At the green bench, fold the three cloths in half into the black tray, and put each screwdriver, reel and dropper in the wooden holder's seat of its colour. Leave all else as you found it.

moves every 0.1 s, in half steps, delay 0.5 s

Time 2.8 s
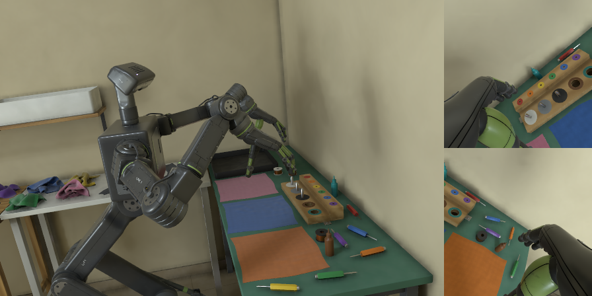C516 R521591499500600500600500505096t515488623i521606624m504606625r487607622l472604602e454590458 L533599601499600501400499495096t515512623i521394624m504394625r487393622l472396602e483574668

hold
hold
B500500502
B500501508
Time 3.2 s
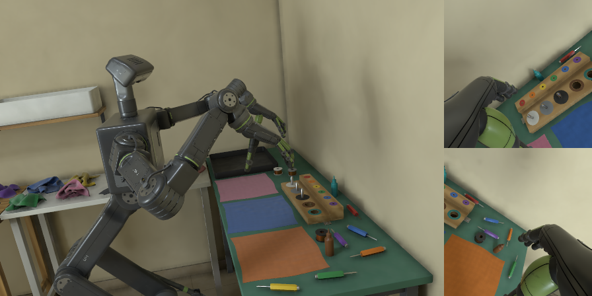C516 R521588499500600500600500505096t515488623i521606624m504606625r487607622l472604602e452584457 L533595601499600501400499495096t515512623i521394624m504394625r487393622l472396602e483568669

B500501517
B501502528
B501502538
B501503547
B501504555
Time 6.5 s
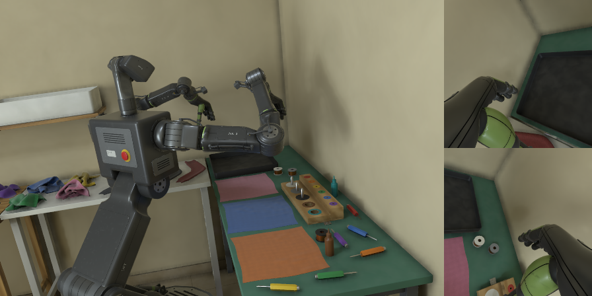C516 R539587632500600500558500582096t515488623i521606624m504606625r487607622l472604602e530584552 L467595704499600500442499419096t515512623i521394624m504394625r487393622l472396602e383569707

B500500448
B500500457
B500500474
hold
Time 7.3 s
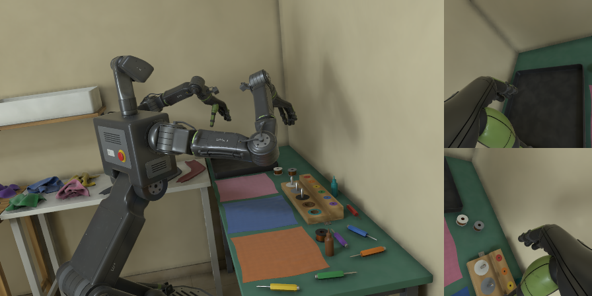C516 R545587606500600500572500570096t515488623i521606624m504606625r487607622l472604602e522584531 L487595690499600500428499430096t515512623i521394624m504394625r487393622l472396602e403569708

hold
hold
hold
R492504502500502500500t500510501i500490501m500489500r500489500l500492504 L500504496500504500500t500490501i500510501m500511500r500511500l500508504
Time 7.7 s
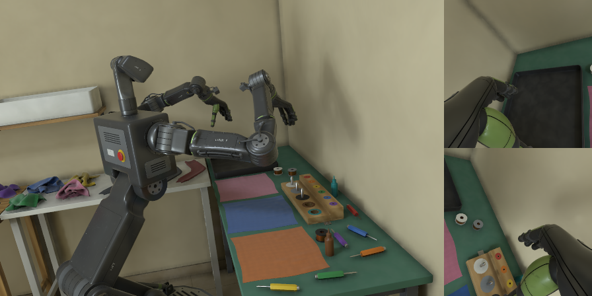C516 R545587607500600500572500570096t515488623i521606624m504606625r487607622l472604602e521584530 L487595691499600500428499431096t515512623i521394624m504394625r487393622l472396602e405569708

R484514504500506500500t500505502i500497501m500498500r500494500l500496502 L502512492500508500500t500495502i500503501m500502500r500506500l500504502
R472530506502510500500t500521503i500489502m500493500r500493500l500495503 L506524484500514498500t500479503i500511502m500507500r500507500l500505503
R462542508502514500500t500505500i500496500m500495500r500496500l500501500 L512536476498522498500t500495500i500504500m500505500r500504500l500499500
R452554512502518500500t500501499i500497499m500495500 L516546470498528498500t500499499i500503499m500505500r500504500
R446562515502520500500i500500499m500497500l501497501 L518552466498530498500i500500499m500503500l501503501
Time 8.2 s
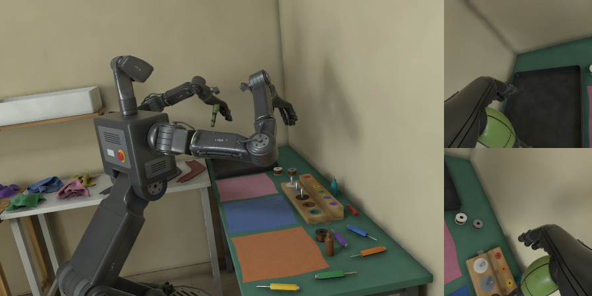C516 R545587606500600500572500569096t515488623i521605624m504606625r487606622l472604602e521584529 L487595690499600500428499431096t515511623i521395624m504394625r487394622l472396602e405569708

R444566515502520500500t500511501i500495501m500495500 L518554466498532498500t500489501i500505501m500505500
R444564515502520500500t500499500i500499500m500499500l500498501 L520554466498532496500t500501500i500501500m500501500l500502501
R444564515502522500500 L520554464498532496500
R444564515502522502500 L520554466498532498500
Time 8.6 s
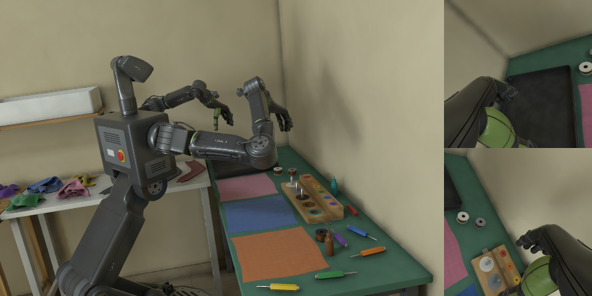C516 R540594608500600501577499564077t515504626i521594627m504597625r488597622l472599605e520586527 L489601687499600500421499439076t515496626i521406627m504403625r488403622l472401605e405572708

R444566515502520502500 L520554466498534498500
R446566515502520500500e502532536 L518554466498532496500
R448566515502520500500e506512536 L516556466498530496500
R454568514500518500500e510502536 L516560468498526498500
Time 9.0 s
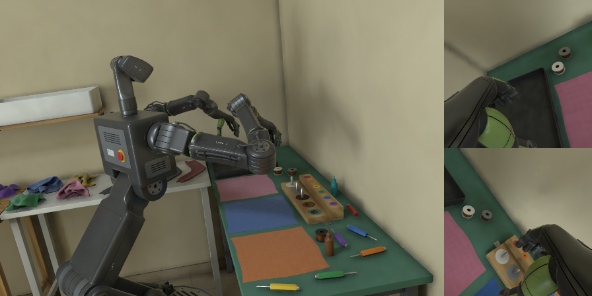C516 R528609611501600502586498552072t515506625i521592626m504593625r488595622l473593608e519591528 L494613679500600498408500460072t515494625i521408626m504407625r488405622l473407608e406580708

R464572512500512500500e504506532 L512566474498520498500
R474578512500508500500e498520522 L508572478498514498500
R484574512500506500500 L504570482500508498500
R490566510 L502562488
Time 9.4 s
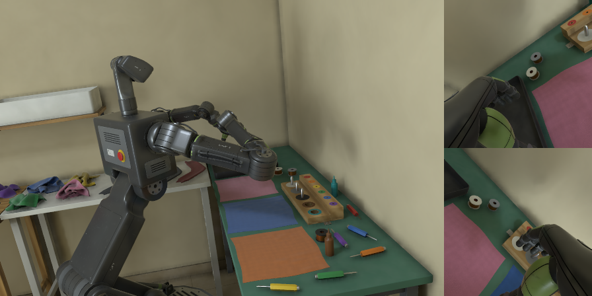C516 R517624614500600504593498537080t515499625i521594625m504594625r488595622l472596607e520599535 L499625672501600497401501484080t515501625i521406625m504406625r488405622l472404607e407587706

R494546506 L498546492500502500500
R496526502 L498526496
R498510502 L498510498
R498502500
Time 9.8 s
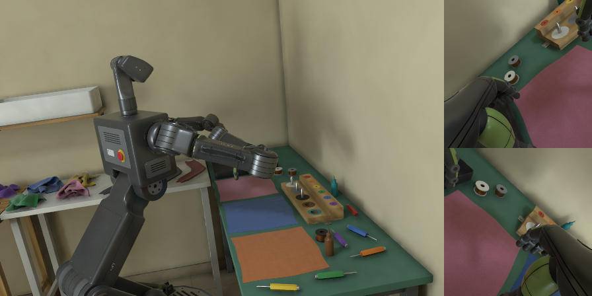C516 R509640617500600505596498527080t515499625i521594625m504594625r488595622l472596607e521601542 L502640665501600495400501500080t515501625i521406625m504406625r488405622l472404607e409595703

hold
hold
hold
hold
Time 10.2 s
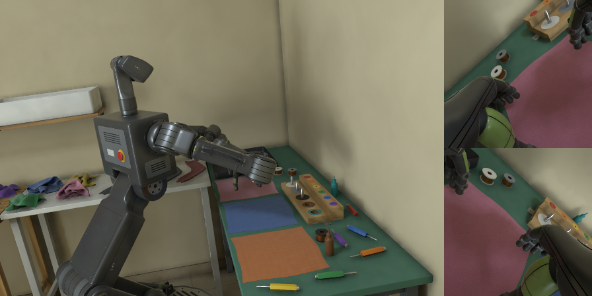C516 R508651619500600505597499526080t515499625i521594625m504594625r488595622l472596607e519606543 L503651664501600495400502502080t515501625i521406625m504406625r488405622l472404607e409601701

R496496500 L496496500
R496494502
L496496502
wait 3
R498508498 L498508498
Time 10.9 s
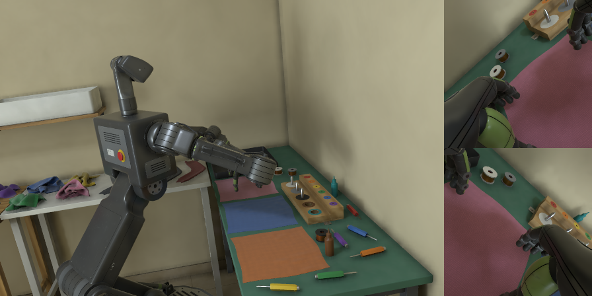C516 R508652619500600505597499526080t515499625i521594625m504594625r488595622l472596607e519606543 L502652663501600495400502502080t515501625i521406625m504406625r488405622l472404607e409601701

R498518498 L500518500
R500522500 L500522500
R500520500 L498520500
R498512500 L498512500
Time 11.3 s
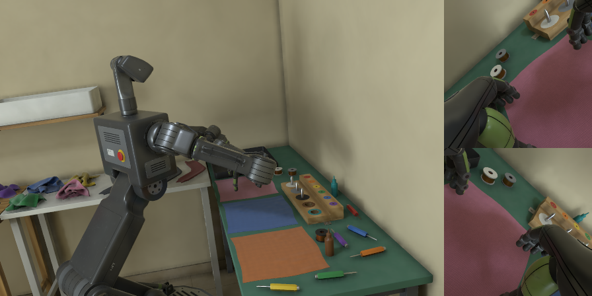C516 R508651619500600505597499526080t515499625i521594625m504594625r488595622l472596607e519606543 L502651664502600495400502502080t515501625i521406625m504406625r488405622l472404607e409601701

L498502500
hold
hold
R498498500 L498500500
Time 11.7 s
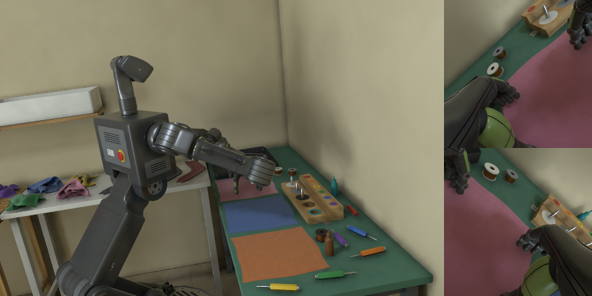C516 R508656619500600505597499525080t515499625i521594625m504594625r488595622l472596607e518608542 L503656664501600495400501502080t515501625i521406625m504406625r488405622l472404607e409603700

R498502500 L498502500
R498504500500500498500 L498504500
R498504500 L498504500
R498504500 L498504500
R498504500 L498504500
R498504500 L496504500
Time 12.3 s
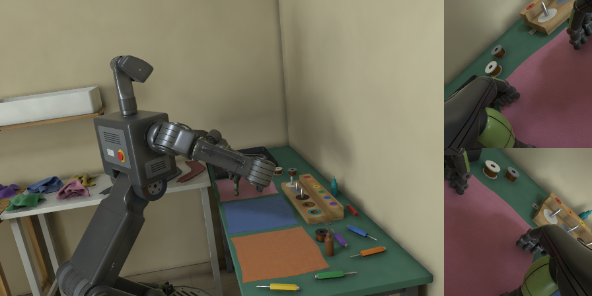C516 R508657619500600505597499525080t515499625i521594625m504594625r488595622l472596607e518608542 L503657664502600495400502502080t515501625i521406625m504406625r488405622l472404607e409603700

R498506500 L496504500
R496504500500500500500 L498506500
Rt501501500 L498506500
hold
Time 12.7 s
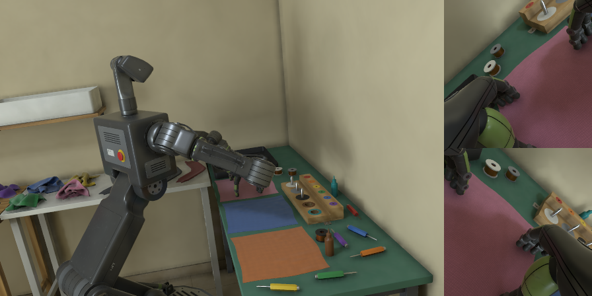C516 R508658619501600505597498525080t515499625i521594625m504594625r488595622l472596607e518608542 L503658664502600495400502502080t515501625i521406625m504406625r488405622l472404607e409604700

R498504500 L496506500t500499500
hold
hold
Rt501506500i500495500m500495500r500495500l500496502 Lt500494500i500505500m500505500r500505500l500504502
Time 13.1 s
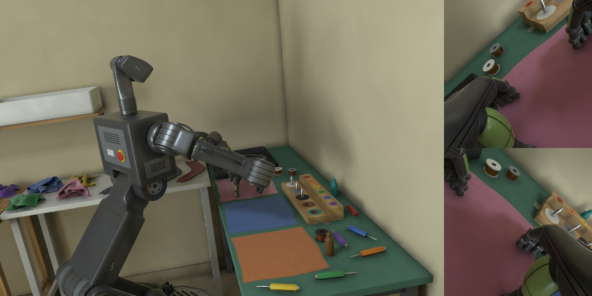C516 R508658619500600505597499526080t514499624i521594625m504595625r488595622l472596607e518608542 L503659663502600495400502502080t515502624i521406625m504406625r488405622l472404607e409604700

R498504500500500500500 L498506500500500500500
R498504500500500502500i500495500r500495500l500496501 L498506500500500502500i500505500m500505500r500505500l500504501
Rt501507500i500495500m500495500r500495500l500493501 Lt500493500i500505500m500505500r500505500l500507501
R496504498500500502500t500507500i500495500r500495500l500493501 Lt500493500i500505500m500505500r500505500l500507501
R496504498t500507501i500495500m500495501r500495500l500494500 Lt500493500i500505500m500505500r500505500l500506500
Rt500507501i500495500m500499501r500495500l500495500 Lt500492501i500505500r500505500l500505500
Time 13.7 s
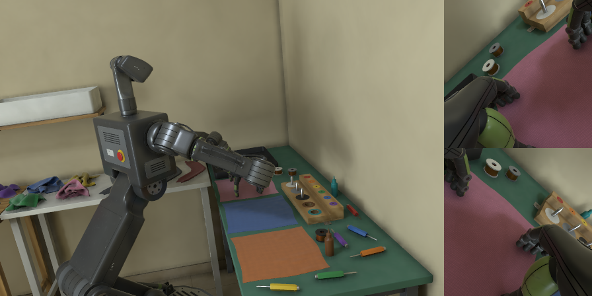C516 R508658619500600505597499526080t514499624i521592625m504594625r488594622l472594607e518608542 L503659663501600495400501502080t515501624i521408625m504406625r488406622l472405607e410604700

Ri500495500m500499500r500495500l500495500 Li500505500r500505500l500505500
Rt500505500i500495500m500499500r500495500l500494500 L496506500i500505500m500500501r500505500l500506500
R498506500i500495500m500499500r500495500l500495500 Li500505500r500505500l500505500
Ri500495500m500499500r500495500l500495500 Li500505500r500505500l500505500
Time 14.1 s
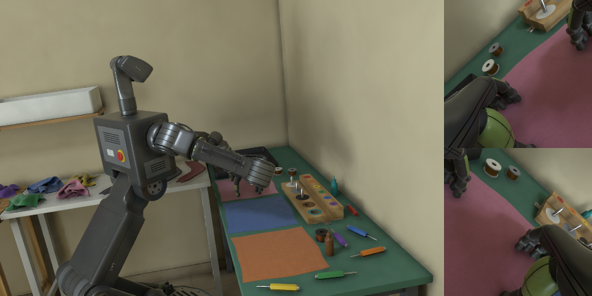C516 R508658619499600506597499526071t515504624i521585625m504593625r488587622l472586609e518608542 L503659663501600495400501503072t515498624i521415625m504407625r488413622l472414609e410604699

Rt500505500i500495500r500495500l500495500 Li500505500r500505500l500505500
Ri500495500r500495500l500495500 Lt501500500i500505500r500505500l500505500
Rt501506500i500495500r500495500l500495500 Li500505500r500505500l500505500
R500504498i500495500r500495500l500495500 L498506500i500505500r500505500l500505500
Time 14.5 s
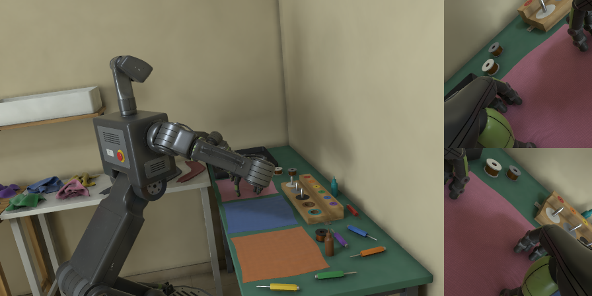C516 R508658619499600506597500526065t515506624i521578625m504595625r488580622l472577609e518608542 L503659663500600495400500502065t514496624i521422625m504409625r488420622l472422609e410604699

Rt500501500i500494500r500495500l500495500 Li500505500r500505500l500505500
Ri500494500r500495500l500495500 Li500505500m500499500r500505500l500505500
Ri500493499r500495500l500495500 Lt500499500i500506500r500505500l500505500
Rt500501500i500492499r500495500l501495500 Li500506500r500505500l500505500
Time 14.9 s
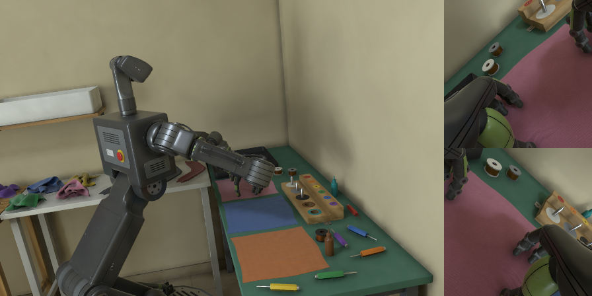C516 R508658619499600506597500526062t514507624i521572626m503595625r488573622l472571609e518608542 L503659663501600495400501502062t515496624i521428626m504409625r488427622l472429609e410604699

R496506498t501510500i500493498m500497500r500508500l501512500 Li500506500r500505500l500505500
Rt502528497i499487496m500493500r500509500 Li500507499r500505500l500505500
Rt503543490i499482493m500487499l500510500 Lt501490500i500506498m500503500r500493500l500490500
Rt504545487i499482493m501484499r500499500l500500499 Lt502473498i499514495m500508500l500487500
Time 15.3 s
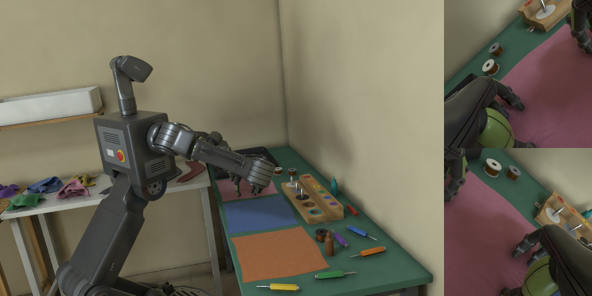C516 R508658619499600506597499526059t515507624i521569626m504594625r488568622l472566609e518608542 L503659663501600495400501502060t515497624i521434626m504410625r488432622l472434609e410604699

R496504498t503528488i499484494m500483498r500493500l500493500 Lt503457492i499521492m500512499r500493500l501490500
R494502498t502517493i499484495m500484499r500491500l500491500 Lt504454488i499520492m500516498r500501500l501500500
Rt502515493i498481493m500488499r500491500l500491500 Lt503467487i499517493m500517497r500508500l500508500
R496504500t503516492i496481492m500490499r500492500l500492500 Li498518494m500516498r500510500l500510500
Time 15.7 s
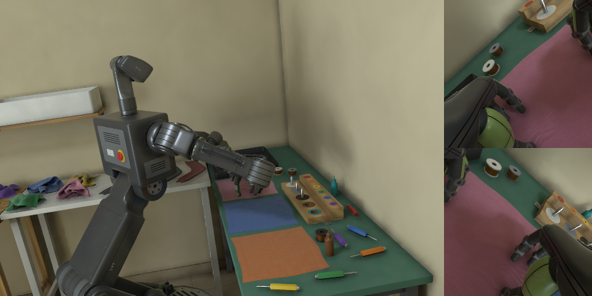C516 R508658619499600506597500526050t515512624i521559624m504593625r488571622l473573609e518608542 L503659663501600495400501502058t515496624i521437626m504409625r488439622l472441609e410604699

Rt505518491i496479491m500492499r500493500l500493500 Lt503473488i498520492m500512499r500510500l500509500
R494504498t506519490i497478489m500494499r500493499l500494500 L496504500t505472487i498521490m500509499r500509500l500508500
Rt507521490m500495500r501493497l500495500 Lt506471486m500507499r500508500l500508500
Rm500495499r501493497l500495500 L496506498t506469485m500506499r500507499l500507500
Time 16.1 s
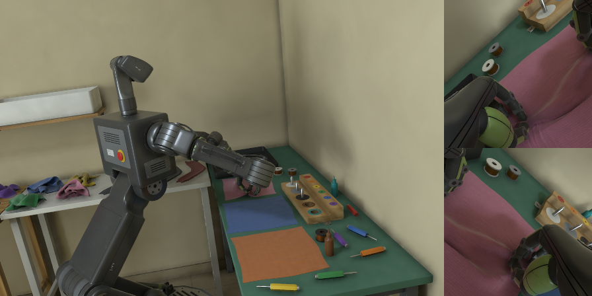C516 R508659619499600506597499526001t516546617i523549623m504576623r488567622l472568609e518608542 L503659663501600495400501503016t516467622i520453621m504417624r488431622l473430609e410604699

Lt506469484m500505499r501507497l500505500
Rt508517491i498486492m500496499l500497500 Lt506468484i497521488m500504500r501507497l500504500
Lm500503500r501505498
Lm500503500r500502499
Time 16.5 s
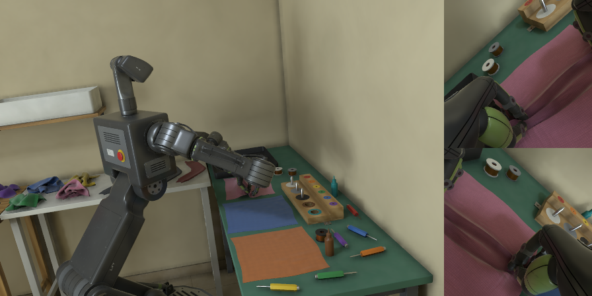C516 R508659619499600506597499526000t511550616i521542623m504565622r487559622l472559609e518608542 L503659664501600495400501502004t514464621i521455624m504435622r488444622l472442610e410604699

Rt508518490i498484491m501495499l501498500 Lt506468483m500503499r500501500
Lr500501500
hold
hold
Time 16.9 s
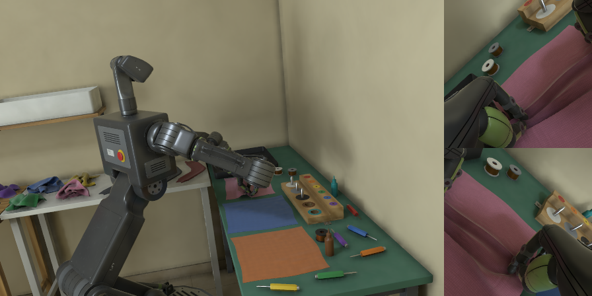C516 R508659619499600506597500526000t511552616i520541622m504563622r488553619l472554609e518608542 L503659663501600495400501503000t514462622i521453624m504442621r488451620l472449610e410604699

Rm500495499 Lr500501500
hold
L496506498
R496502498 L496504498r500501500
R496498498 L496500498m500503499
R498490498 L496494498498500502500r500501499
R498484498m500495498l500499500 L496486498r500502499
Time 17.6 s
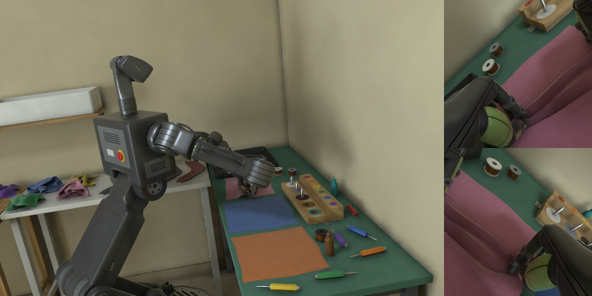C516 R508659619499600506597499525000t511553616i520541622m505562623r488553619l473551609e518608542 L503659664501600495400501502000t514461622i521452625m504443622r488454620l472451610e410604699

R500478498t508518490 L496476500r500501500
R500474498 L496472500500498500500
R500468500 L498470500r500501500
R500466500498500498500m500495498 L500466502500500498500
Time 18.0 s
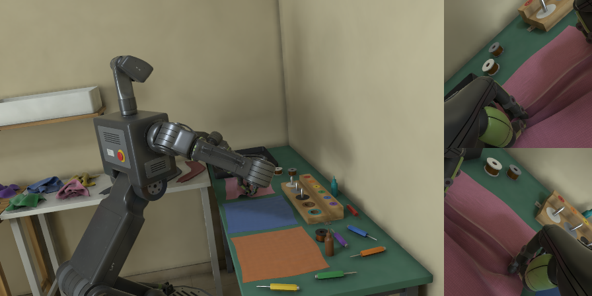C516 R508659619499600505597500526000t511554616i520541622m505561623r488553619l473551609e518608542 L503659664500600495400500502000t514460621i521452625m504443622r488455620l472451610e410604699

R500462500500500494500t509518489 L500460502500500496500
R498456500500500494500 L500454500500500494500
R500452500500500492500e512476514 L500452500502500492500r501501500
R502450500500500490500e516466516 L500450500502500492500
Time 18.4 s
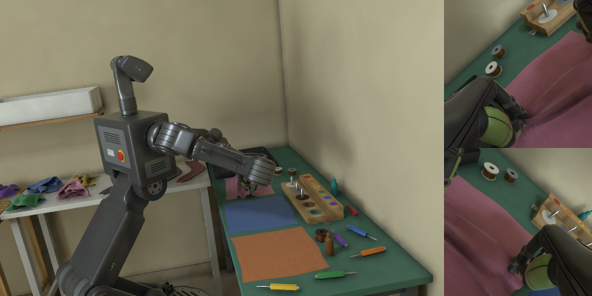C516 R508654618499600505597500526000t511554617i520541622m504561623r488553619l473550609e518607542 L503655663500600494400500502000t514459621i522451625m504445621r488456619l472451610e410602700

R502448500502500490500e516460514 L502450500500500492500
R500448500502500492500e514458514 L502450502500500490500
R500454500500500494500e512460514 L500456500502500492500
R500462500500500494500e510464510 L500460500502500494500
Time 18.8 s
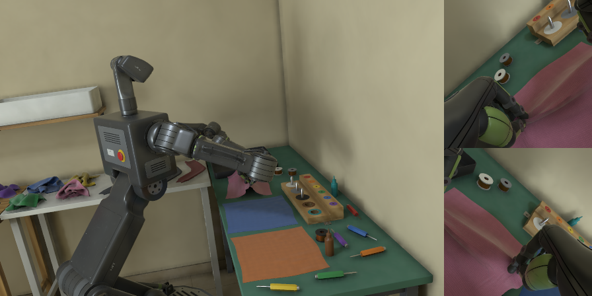C516 R509645619502600505597496526000t511554617i520541622m504561623r488553619l473550609e520604543 L503646663503600495400503502000t514460621i522451625m504445621r488457619l472451610e410599702

R500474500500500494500e506472510 L500472500500500496500
R500482500e504480506 L498484500500500496500
L498492500
hold
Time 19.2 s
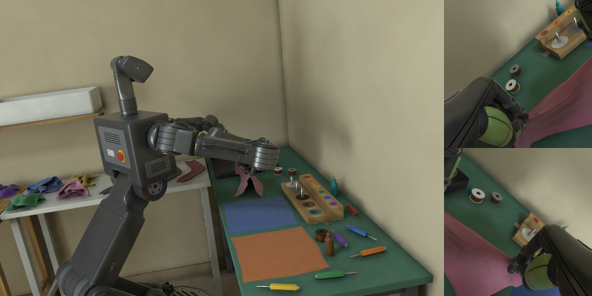C516 R510634619509599506596489526000t511554617i520541622m504561623r488553619l473550609e524593547 L504634664510599496401510502000t514459621i522451625m504445621r489458619l472451610e409594704

hold
hold
hold
hold
